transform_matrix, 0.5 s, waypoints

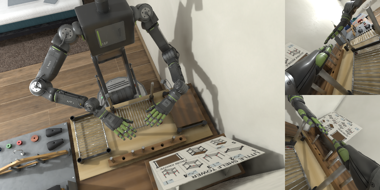R 559 -122 162, 39 25 -88, 75 47 47, 29, tips 56 104 74, 26 143 96, 4 153 102, -18 145 97, -40 123 85. L 560 73 153, 20 -43 -88, -34 81 -47, 30, tips 56 -104 74, 27 -144 97, 4 -153 102, -18 -145 97, -40 -123 85. Base. Camera 922 -155 1208, -44 18 -88, 39 92 -1
right matrix: -0.534 0.749 0.393 0.559 0.845 0.470 0.253 -0.122 0.005 0.468 -0.884 0.162; gripper: 0.029; thumb: 0.056 0.104 0.074; index: 0.026 0.143 0.096; middle: 0.004 0.153 0.102; ring: -0.018 0.145 0.097; little: -0.040 0.123 0.085
left matrix: -0.918 -0.341 0.201 0.560 -0.395 0.814 -0.425 0.073 -0.019 -0.470 -0.883 0.153; gripper: 0.030; thumb: 0.056 -0.104 0.074; index: 0.027 -0.144 0.097; middle: 0.004 -0.153 0.102; ring: -0.018 -0.145 0.097; little: -0.040 -0.123 0.085
base: 0.000 0.000 0.000

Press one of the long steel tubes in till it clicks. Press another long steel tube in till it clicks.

right matrix: -0.533 0.750 0.392 0.562 0.846 0.469 0.252 -0.122 0.006 0.466 -0.885 0.154; thumb: 0.056 0.105 0.074; middle: 0.004 0.153 0.103; little: -0.040 0.122 0.086
left matrix: -0.917 -0.340 0.207 0.564 -0.397 0.816 -0.420 0.075 -0.026 -0.468 -0.884 0.150; thumb: 0.055 -0.103 0.074
